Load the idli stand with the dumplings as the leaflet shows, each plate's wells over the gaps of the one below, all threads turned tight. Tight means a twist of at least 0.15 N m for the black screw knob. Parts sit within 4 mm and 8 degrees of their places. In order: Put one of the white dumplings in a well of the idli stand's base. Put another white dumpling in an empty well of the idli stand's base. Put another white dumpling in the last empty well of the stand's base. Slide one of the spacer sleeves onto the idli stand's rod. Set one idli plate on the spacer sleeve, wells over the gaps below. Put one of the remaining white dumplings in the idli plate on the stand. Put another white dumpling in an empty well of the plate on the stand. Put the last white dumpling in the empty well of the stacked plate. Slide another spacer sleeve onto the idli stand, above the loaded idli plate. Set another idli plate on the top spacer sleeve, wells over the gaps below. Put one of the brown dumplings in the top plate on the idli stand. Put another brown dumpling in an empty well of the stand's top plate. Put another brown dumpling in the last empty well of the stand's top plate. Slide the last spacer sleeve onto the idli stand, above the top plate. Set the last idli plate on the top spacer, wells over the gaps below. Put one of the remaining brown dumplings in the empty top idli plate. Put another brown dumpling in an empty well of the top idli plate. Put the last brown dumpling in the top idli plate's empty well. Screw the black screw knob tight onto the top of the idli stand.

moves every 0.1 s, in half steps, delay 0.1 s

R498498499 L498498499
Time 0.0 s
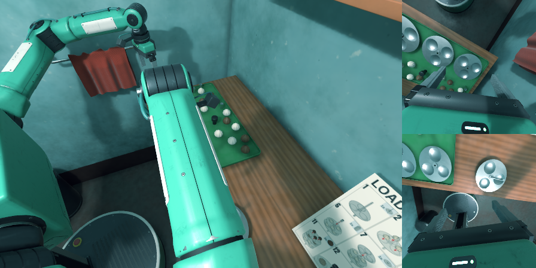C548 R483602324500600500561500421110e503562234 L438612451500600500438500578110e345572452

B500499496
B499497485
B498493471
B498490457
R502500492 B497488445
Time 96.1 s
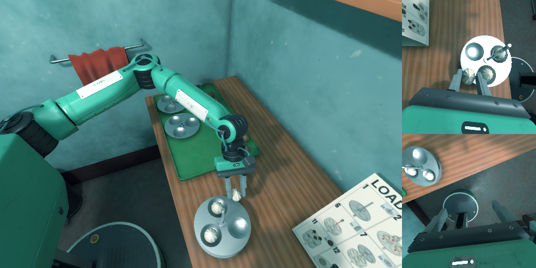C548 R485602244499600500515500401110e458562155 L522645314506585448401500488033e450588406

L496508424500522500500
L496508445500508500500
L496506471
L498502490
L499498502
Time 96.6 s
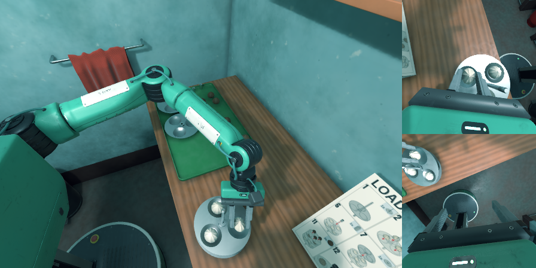C548 R485602244499600500515500401110e458562156 L522648295497585447400500505033e459591393

hold
hold
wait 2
L496498505
hold
hold
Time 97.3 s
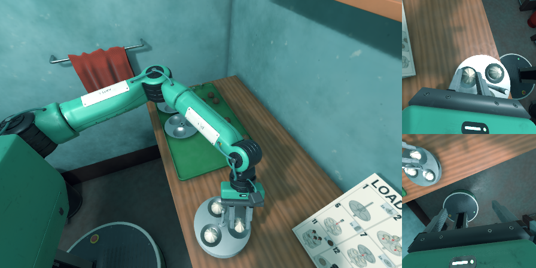C548 R485602244499600500515500401110e458562155 L522648295497585447400500505033e459591393

hold
L499514502
L499528502
L497530503
L499524502500500500503
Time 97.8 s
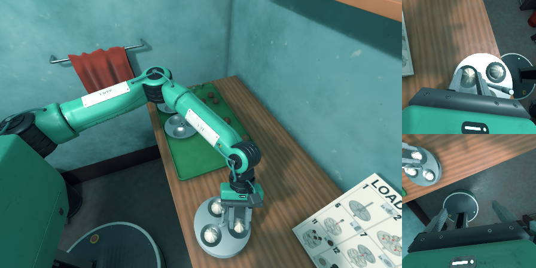C548 R485602244499600500515500401110e458562155 L521651296497585447400500505033e459593393

L497514500
L497502500500500500504
hold
L499498502500500500507
hold
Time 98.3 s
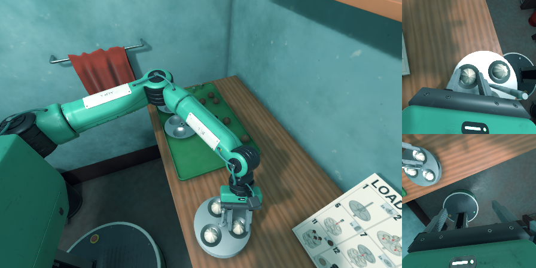C548 R485602244499600500515500401110e458562155 L521655296497585447400500505041e459594393

L497496503
L498488522
L498480546
L502472572498492499500
L501468592500482500497e457478561
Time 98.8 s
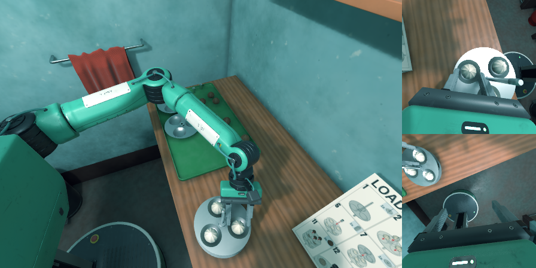C548 R485602244499600500515500401110e458562155 L522653300497585447400500505048e457594396

L498470602500476500500
L493474606500474500497
L487486606500474500500
L484492607500474500497
L479498607500474500500
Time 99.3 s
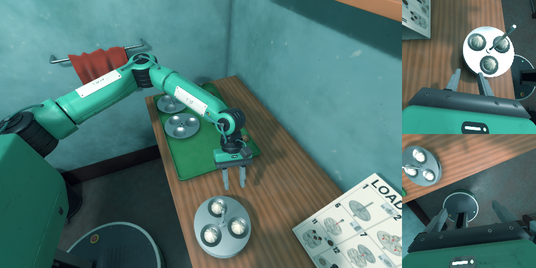C548 R485602244499600500515500401110e458562155 L521646328509585447401500484041e442589414

L476502607502474501497e430496556
L474504606502476501500e429496550
L475504604500476500497e432500545
L475506604500474500500
L474504606500474500500
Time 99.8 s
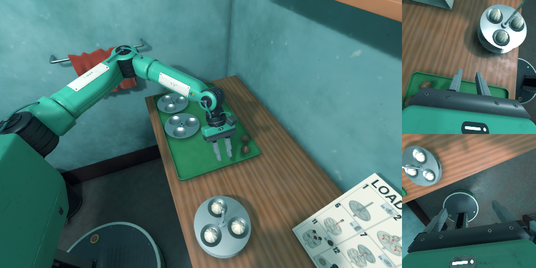C548 R485602244499600500515500401110e458562155 L516647357521585451408500460032e422589430

L473504605500474500500
L474506606502474501500
L475506604502476501500
L475504604500476500497e439506520
L474504606500474500500e442504517
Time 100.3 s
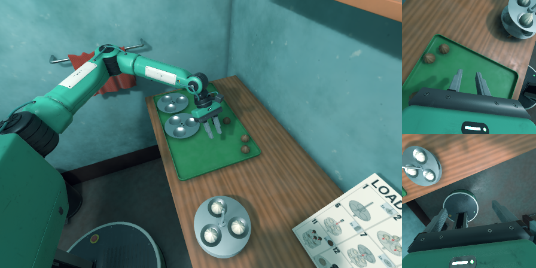C548 R485601244499600500515500401110e458562155 L509649387532585458421500439032e402592439

L474504606500474500500e447506513
L473506605500474500500
L474506606503474500500
L474504606503474500500
L474504606500474500500
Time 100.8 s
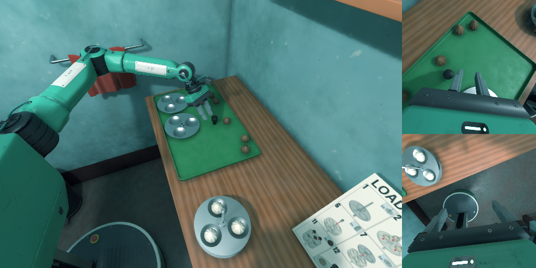C548 R485602244499600500515500401110e458562155 L502651416542585467438500422029e386594443

L473504605500474500500
L474504606500474500500
L474504606502474501500
L473504605502476501500
L473504605501474498500
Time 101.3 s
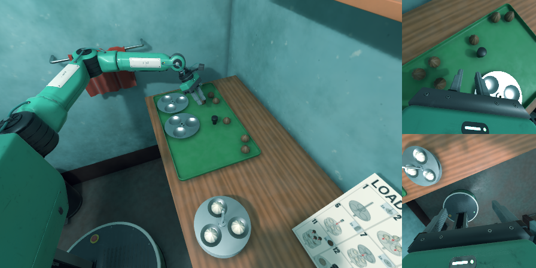C548 R485601244499600500515500401110e458562156 L496653446548585478459499409029e376597444

L473504608501474498500e494498498
L473504608502474501500e501496498
L474502606502474501500e508500499
L474504603501474498500e510500498
L476504595501476498500
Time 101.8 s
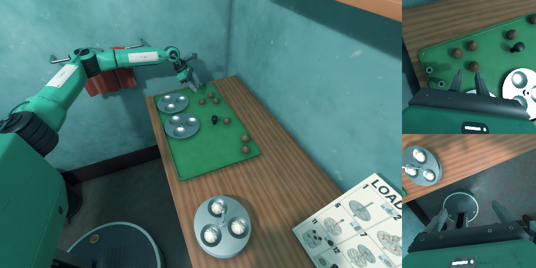C548 R485602244499600500515500401110e458562155 L489655476552585490482499402029e374597444

L483514564502484501500
L489524532502492501500
L495516512
L497504500
hold
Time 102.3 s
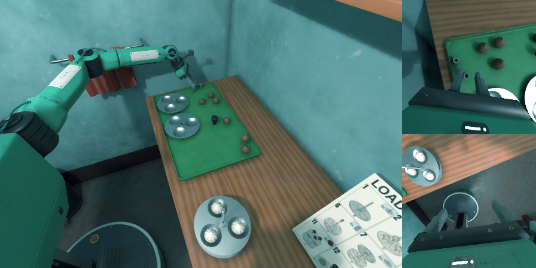C548 R485602244499600500515500401110e458562155 L485659492553585497494500400029e377597444

hold
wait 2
L500496497
L501496493
hold
hold
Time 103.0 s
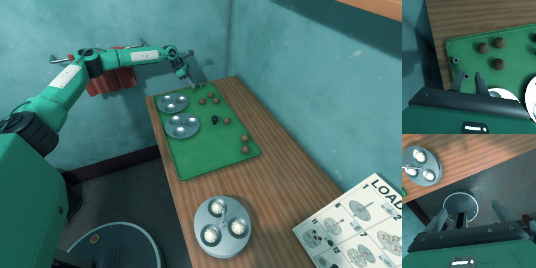C548 R485601244499600500515500401110e458562155 L485659491553585497494500400029e377597444

L498496499
hold
L498502499
L495514503
L495526506
L495532503
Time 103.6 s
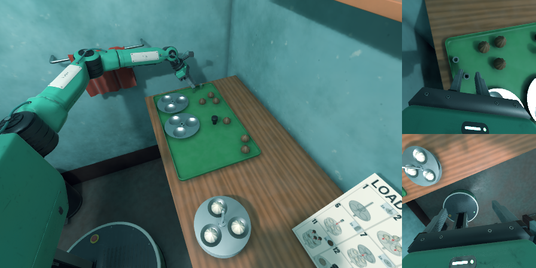C548 R485601244499600500515500401110e458562155 L485662492553585497494500400029e377598444

L496530502
L497526500
L497518497
hold
L498498499
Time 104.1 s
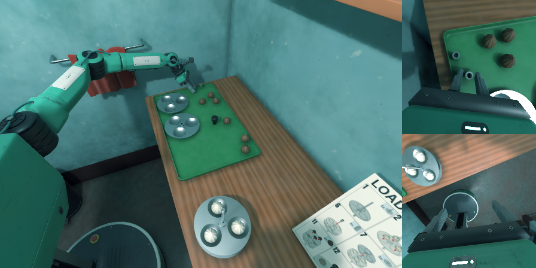C548 R485602244499600500515500401110e458562155 L484669493553585497494500400029e379599444

L500496497500500500483
hold
hold
L498496499
hold
L498478499501500498494
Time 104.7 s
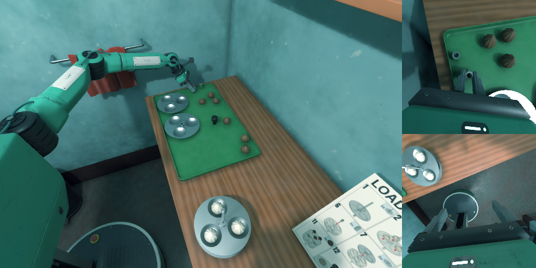C548 R485601244499600500515500401110e458562155 L484669493553585497494500400017e379600444

L498456496
L500434482500504500500
L502422460500508500500
L507432433500512500500
L510456410500514500500
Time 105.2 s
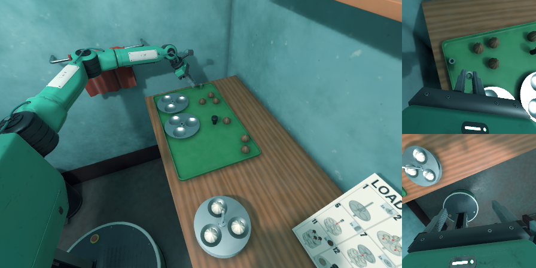C548 R485601244499600500515500401110e458562155 L485655487553585495491500400016e375598444

L513470397500512500500
L513476394499512502500
L513476394497514500500
L510478394498514499500
L510478394500512500500
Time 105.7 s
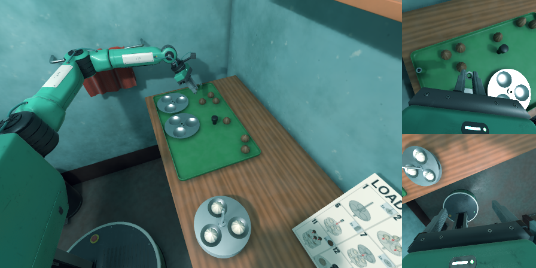C548 R485602244499600500515500401110e458562155 L489648459552585489478500402016e369597444

L511478392500512500500
L513478394500512500500e516490500
Re502496501 L513478394498512499500e518488500
L512478395497512500500e524488496
L512478395499512502500
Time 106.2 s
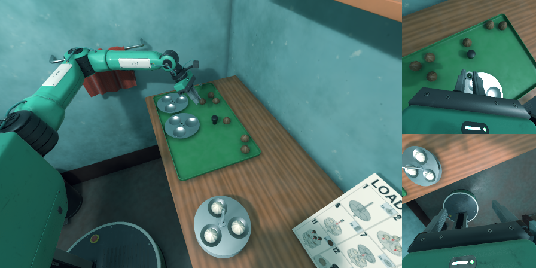C548 R485602244499600500515500401110e458561155 L492643431550585483468500405016e370596444

L512476395500512500500
L510478394500514500500
L510478394500514500500
L512478395500512500500
L512478395500512500500e556478492
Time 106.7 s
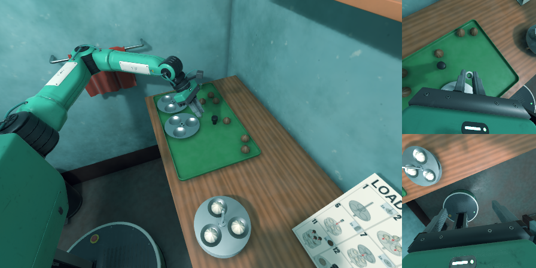C548 R485601244499600500515500401110e458562156 L495637402547585477457500410016e379593444

L512478395498512499500e559472489
L512476395498512499500e560474487
L510478394500512500500
L510478394500512500500
L512478395500512500500
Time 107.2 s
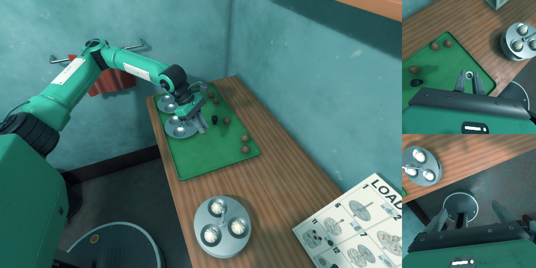C548 R485601244499600500515500401110e458562156 L499632373545585472447500415016e394587441

L512478395500512500500
L512478395498512499500e574472468
L510478397498512499500e572468464
L510476397500512500500
L510478397500512500500
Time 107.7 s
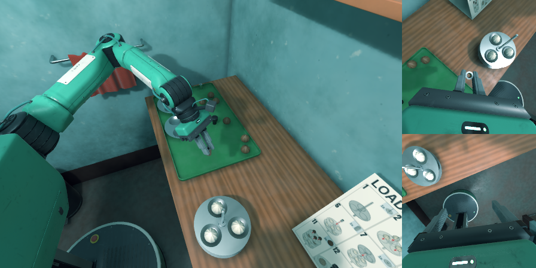C548 R485601244499600500515500401110e458562156 L503626345541585467438500422016e414580433

L512480398498512499500
L510478397498512499500e571472442
L510478397500512500500
L511478400501512498500
L510482404498512499500
